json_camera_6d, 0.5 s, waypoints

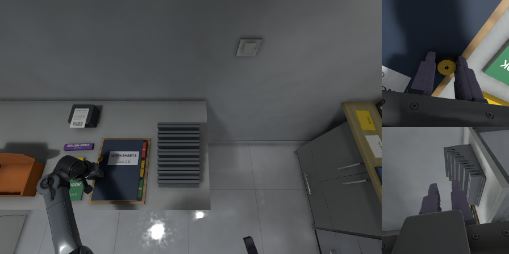R 211 418 657, -25 -87 42, 10 41 91, 20. L -447 233 859, 0 41 91, -94 31 -14, 30. Base. Head 0 66. Camera 922, 0 -41 -91
{"right": {"position": [0.211, 0.418, 0.657], "rotation": [0.962, -0.272, 0.013, 0.103, 0.409, 0.907], "gripper": 0.020}, "left": {"position": [-0.447, 0.233, 0.859], "rotation": [0.341, 0.856, -0.388, -0.940, 0.313, -0.136], "gripper": 0.030}, "base": [0.000, 0.000, 0.000], "head": [0.001, 1.148]}

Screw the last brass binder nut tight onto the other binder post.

{"right": {"position": [0.211, 0.419, 0.657], "rotation": [0.962, -0.272, 0.013, 0.103, 0.408, 0.907], "gripper": 0.020}, "left": {"position": [-0.447, 0.233, 0.859], "rotation": [0.990, 0.126, -0.058, -0.139, 0.903, -0.407], "gripper": 0.030}, "base": [0.000, 0.000, 0.000], "head": [0.001, 1.148]}
